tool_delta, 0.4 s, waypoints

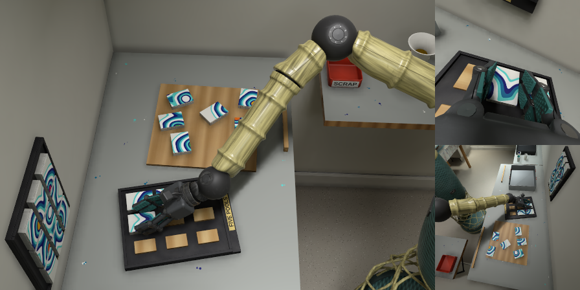R -189 1338 763, -83 54 -15, -17 0 98, 54. Base. Camera 1384, 1 80 60, 100 -1 0

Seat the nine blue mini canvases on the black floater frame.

R505499497500500500515 B500500500
